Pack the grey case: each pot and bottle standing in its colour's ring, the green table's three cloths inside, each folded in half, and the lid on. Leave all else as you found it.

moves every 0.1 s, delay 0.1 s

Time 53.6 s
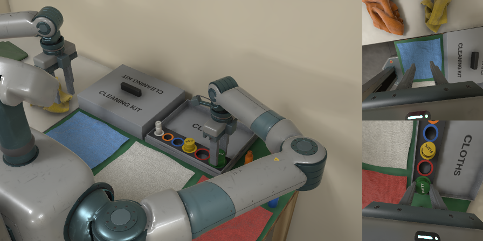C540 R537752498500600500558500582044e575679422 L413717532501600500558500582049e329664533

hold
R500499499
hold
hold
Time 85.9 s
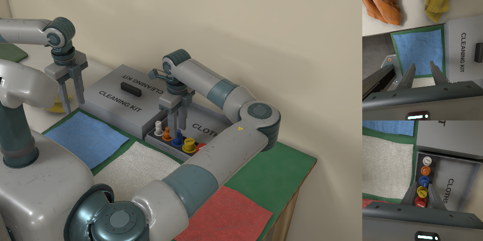C540 R504741518500600501558499582040e555674448 L423723525500600500558500582049e340664538

R487495443 L544521464
R485502441 L544522464e562502515
R485506440499500501500 L544521464
R485507440499500501504 L543522464
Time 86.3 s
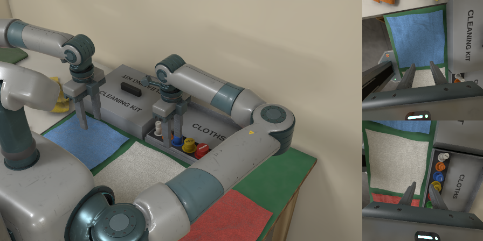C540 R500737501501600501558498582045e561671441 L438730513500600500558500582049e359665544

R485510440 L542524465
R485513442 L540527467
R487523449 L535535472
R490534459 L527542478
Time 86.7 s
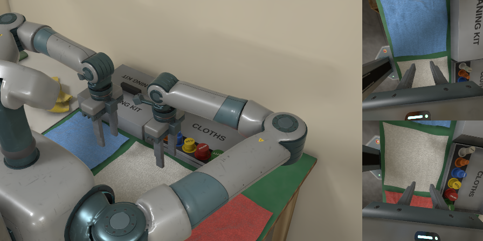C540 R496740482500600501558499582049e566673435 L452738502500600500558500582049e380667547

R493541473 L517545486e526529501
R496541485 L508542492
R498534494 L503534497
R499526497 L500526498
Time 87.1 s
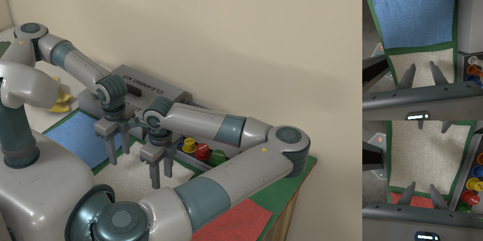C540 R493752472500600501558499582049e568681433 L459752497500600500558500582049e392675547

R499516499 L500515499
R499507499
hold
hold
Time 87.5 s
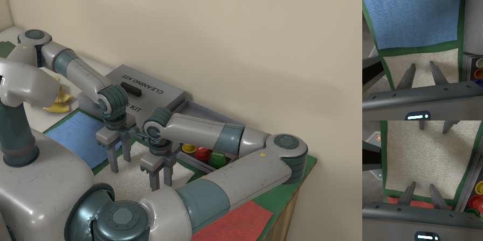C540 R493759471500600500558500582049e568686432 L459759497500600500558500582049e392680547

R500499499
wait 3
R499499500
hold
hold
R500500500 L500500499
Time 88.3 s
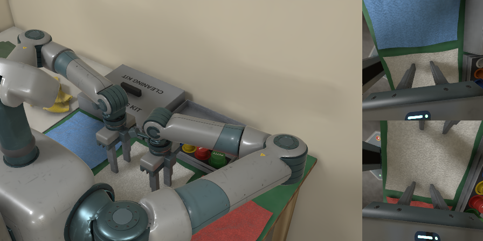C540 R493759471500600500558500582049e568686432 L459759497500600500558500582049e392680547

R500501499 L500501499
R500502499 L500502499
R500503499 L499502499
R500503499 L499503499
R499503499 L499503499
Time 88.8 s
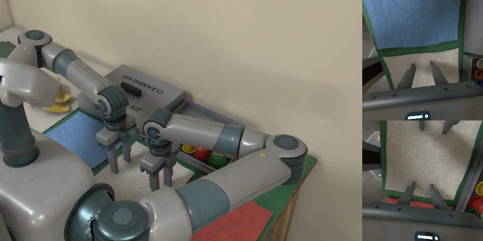C540 R493760471500600500558500582049e568686432 L459759497500600500558500582049e392681547

R499503499 L500503499
L500502499
R499503499 L500502499
L500503499
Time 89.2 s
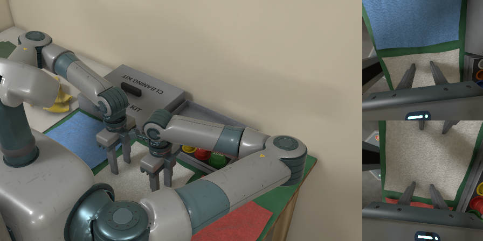C540 R493761471500600500558500582049e568687432 L459761496500600500558500582049e392682547

R499502499 L500503499
hold
R500502499500500500493 L500503499500500500493
L500502499
hold
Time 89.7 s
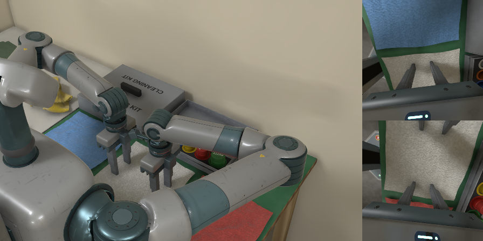C540 R493761471500600500558500582043e568687432 L459761496500600500558500582044e392682547

hold
R500501500500500500492 L500501500500500500491
hold
hold
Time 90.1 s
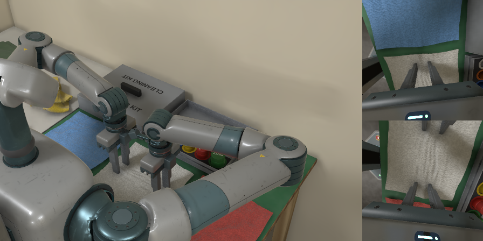C540 R493761471500600500557500582035e568687432 L459761496500600500558500582035e392682547

R500502499
R500502499500500500492 L499502499500500500493
hold
L499501499
hold
R500501499500500500492 L499502499500500500492
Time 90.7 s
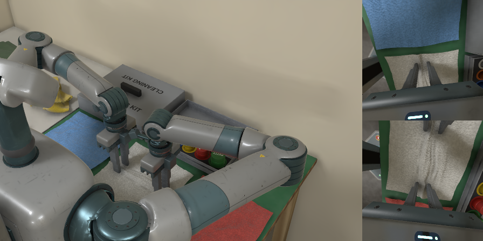C540 R493761471500600500557500582028e568687432 L459761496500600500558500582028e392682547

hold
R500502499 L500502500
hold
R499502499500500500493 L500501500500500500492
hold
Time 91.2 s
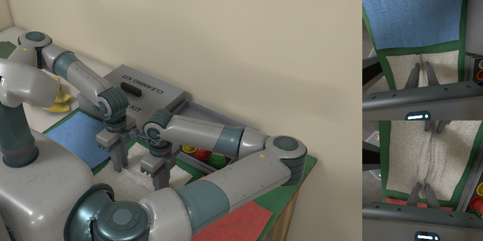C540 R493761471500600500557500582021e568687432 L459761496500600500558500582021e392682547

hold
L500502500
R500502499500500500493 L500502500501500500494
hold
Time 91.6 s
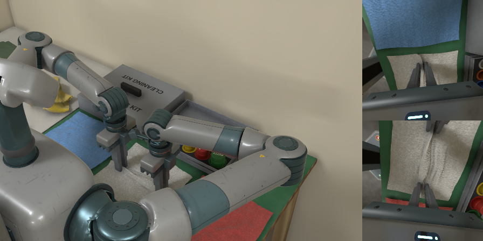C540 R493761472500600500557500582007e568687432 L459761496500600499558500582007e392682547

hold
hold
L500501500
hold
hold
L500502500
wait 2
L500501500
R500502498500500500495
hold
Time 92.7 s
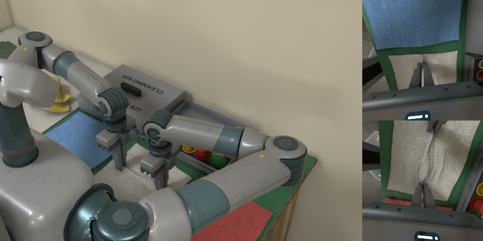C540 R493761472500600501557500582006e568687432 L459761496500600500558500582007e393682547

L500502500
hold
hold
L500501500
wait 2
L500502500500500500495
hold
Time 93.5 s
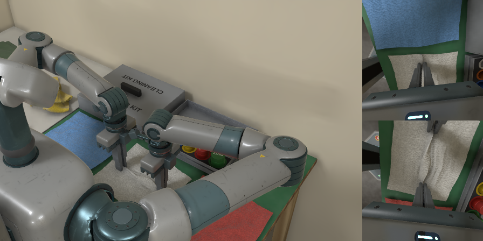C540 R493761472500600501557499582002e568687432 L459761496500600500558500582007e393682547

hold
L500501500
R500503498
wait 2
R500498498 L500497500
R500493498 L500492500
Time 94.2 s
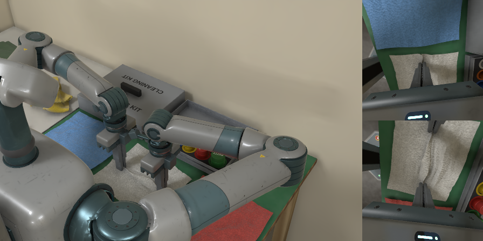C540 R493761472500600501557499582002e568687432 L459761496500600499558500582002e392682547

R500485498 L499484500
R499477499 L499476499
R499468499 L499468499
R499463499 L499463499
